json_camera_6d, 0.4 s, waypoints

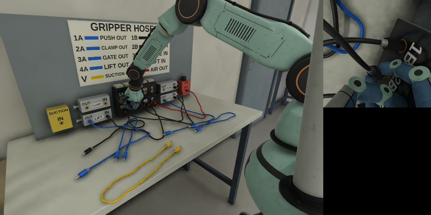R -160 5 933, -19 69 70, -42 -70 57, 19, tips 0 28 103, 12 5 143, -12 -4 140. Base. Camera 413, -1 -93 -37
{"arm": {"position": [-0.160, 0.005, 0.933], "rotation": [-0.886, 0.184, -0.426, -0.422, -0.703, 0.573], "gripper": 0.019, "thumb": [0.000, 0.028, 0.103], "index": [0.012, 0.005, 0.143], "middle": [-0.012, -0.004, 0.140]}, "base": [0.000, 0.000, 0.000]}

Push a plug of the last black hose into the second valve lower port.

{"arm": {"position": [-0.150, 0.016, 0.915], "rotation": [-0.828, 0.218, -0.517, -0.514, -0.663, 0.544], "gripper": 0.004, "thumb": [0.000, 0.028, 0.103], "index": [-0.005, -0.001, 0.133], "middle": [0.004, 0.000, 0.134]}, "base": [0.000, 0.000, 0.000]}
